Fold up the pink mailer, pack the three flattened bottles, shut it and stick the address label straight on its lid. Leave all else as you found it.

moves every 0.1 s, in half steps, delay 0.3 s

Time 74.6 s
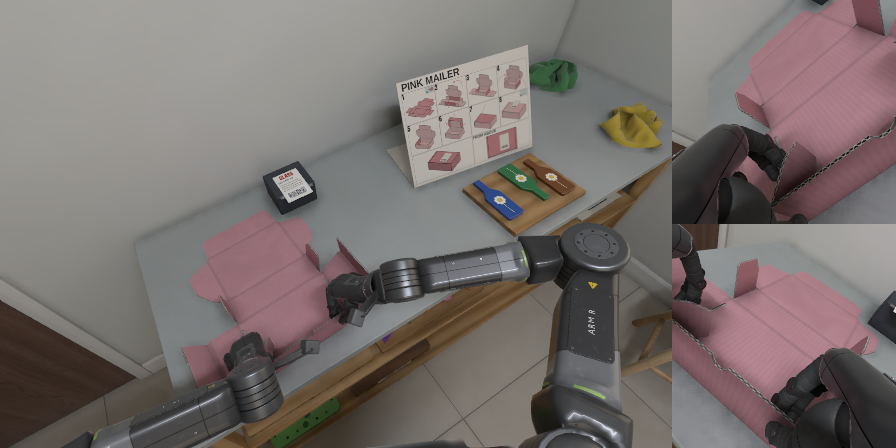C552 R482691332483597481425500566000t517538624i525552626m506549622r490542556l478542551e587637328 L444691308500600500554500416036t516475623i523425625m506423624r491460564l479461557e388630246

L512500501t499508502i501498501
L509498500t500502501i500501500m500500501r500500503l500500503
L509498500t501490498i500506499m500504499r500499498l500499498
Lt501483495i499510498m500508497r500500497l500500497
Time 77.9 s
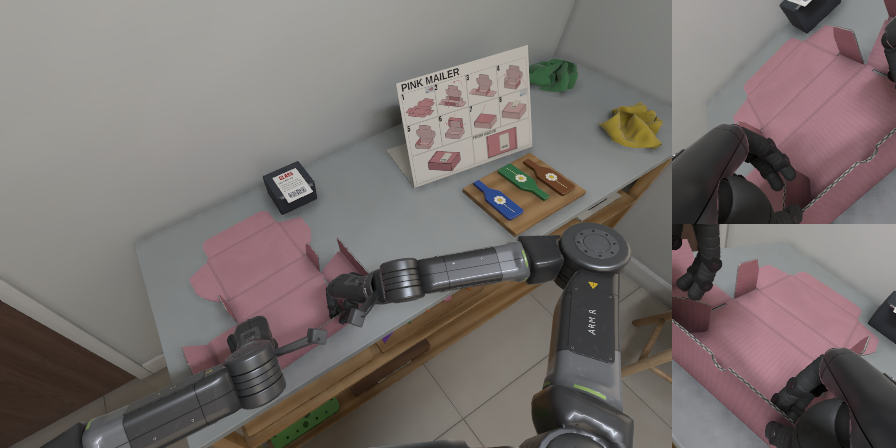C552 R482691332482597481425499566000t517538624i525553626m506549622r490543556l478542551e587636328 L446679311498600499540500408026t515471623i523429626m506431625r490458559l478459553e390624247

L466492526500540500500r500500502l500500502
L467492528500540500500r500500502
L467494528502540499500
L468496525502540499500
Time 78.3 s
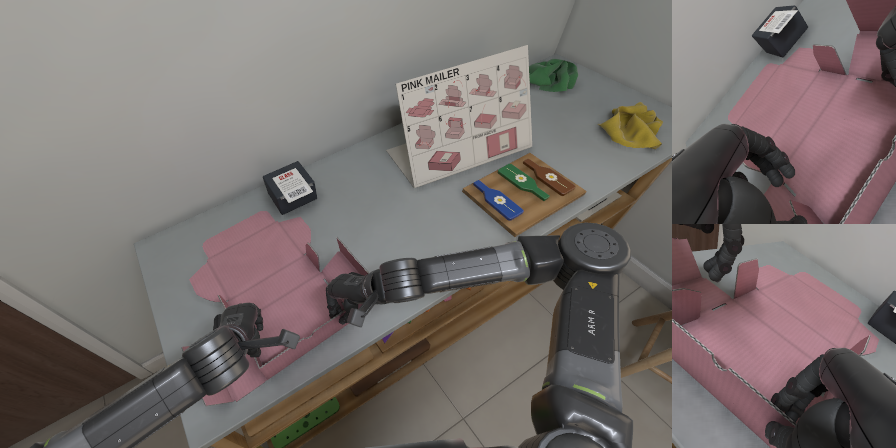C552 R482691332483597481425499566000t517538624i525553626m506549622r490543556l478542551e588637328 L439677317498600499511499401035t515478624i523428626m507429625r490460564l478460558e384625238

L466494526500540500500
L467492528500540500500
L467494528499540498500
L467498528502540499500
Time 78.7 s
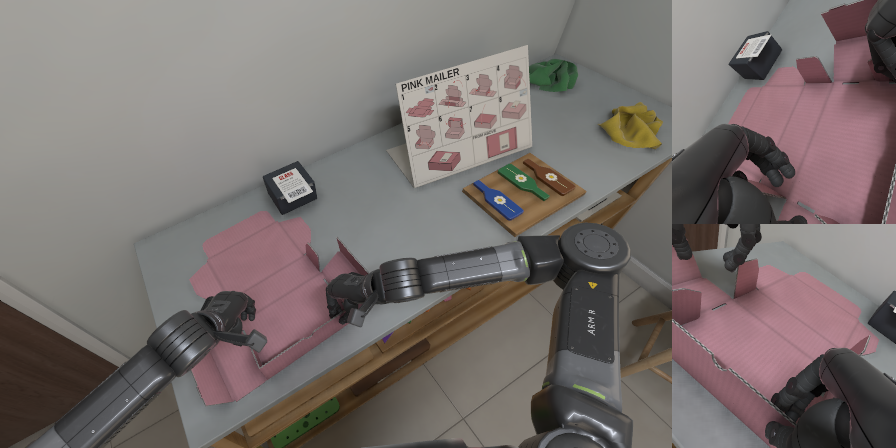C552 R482691332483597481425499566000t517538624i525553626m506549622r490543556l478542551e588637328 L432676323498600500484499401035t515478624i523428626m507429625r490460566l479460559e382628236

L468500527502540499500t500497500i500502500m500501500e507516516
L469502529500540500500t501490498i500505499m500504499r500500499l500500499
L471504528500540500500t500497500i500502500m500501500r500500501l500501500
L474510529500542500500t501490498i500505499m500505499r500500498l500500499
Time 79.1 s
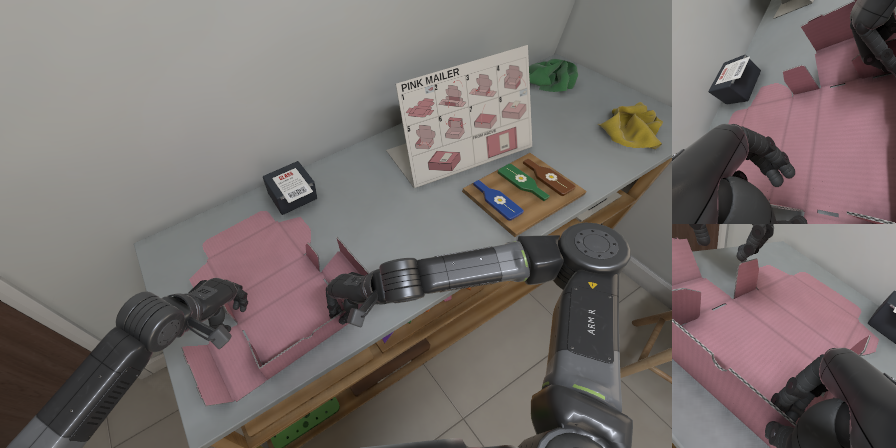C552 R482691332483597481425499566000t517538624i525553626m506549622r490543556l478542551e588637328 L427675328499600500461499408035t515478624i523428626m507429625r490460566l479460559e382631237

L476514526502540499500t500504501i501499501m500500501r500500501l501500501
L479518527502536499500i501499500
L483518521500532500500
L488514516500526500500i500499500m500499500
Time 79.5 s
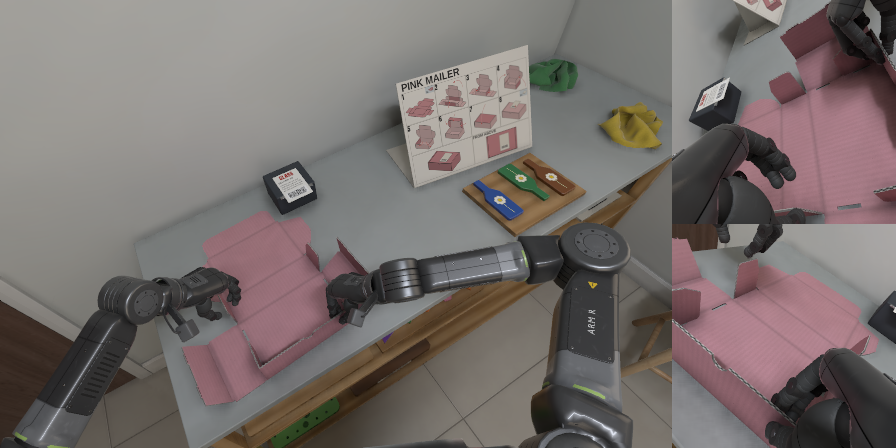C552 R482691332483597481425499566000t517538624i525552626m506549622r490543556l478542551e588636328 L421676335500600500435500424022t516470623i523433625m507432625r490460565l478461559e386636244

L491508510500516500500
hold
L498498501501502502500
hold
